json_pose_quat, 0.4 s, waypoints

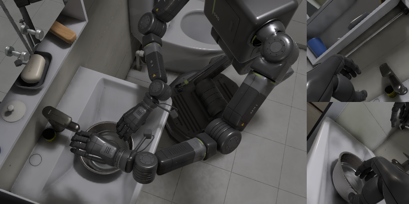R 544 149 725, 42 8 -90, 84 35 42, 43, tips 15 18 124, 21 76 125, 4 76 125, -12 76 122, -27 78 110. L 706 191 947, 50 -54 -67, -46 49 -74, 40, tips 15 -19 125, 21 -74 126, 4 -74 125, -12 -75 122, -28 -77 109. Camera 653 541 1838, -21 -39 -90, -90 43 2
{"right": {"position": [0.544, 0.149, 0.725], "rotation": [0.153, 0.549, 0.807, 0.156], "gripper": 0.043, "thumb": [0.015, 0.018, 0.124], "index": [0.021, 0.076, 0.125], "middle": [0.004, 0.076, 0.125], "ring": [-0.012, 0.076, 0.122], "little": [-0.027, 0.078, 0.110]}, "left": {"position": [0.706, 0.191, 0.947], "rotation": [0.148, -0.334, 0.851, -0.378], "gripper": 0.040, "thumb": [0.015, -0.019, 0.125], "index": [0.021, -0.074, 0.126], "middle": [0.004, -0.074, 0.125], "ring": [-0.012, -0.075, 0.122], "little": [-0.028, -0.077, 0.109]}}

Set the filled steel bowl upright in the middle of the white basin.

{"right": {"position": [0.523, 0.141, 0.792], "rotation": [0.154, 0.549, 0.807, 0.155], "index": [0.021, 0.077, 0.125], "middle": [0.003, 0.075, 0.125], "little": [-0.027, 0.078, 0.109]}, "left": {"thumb": [0.015, -0.020, 0.125]}}
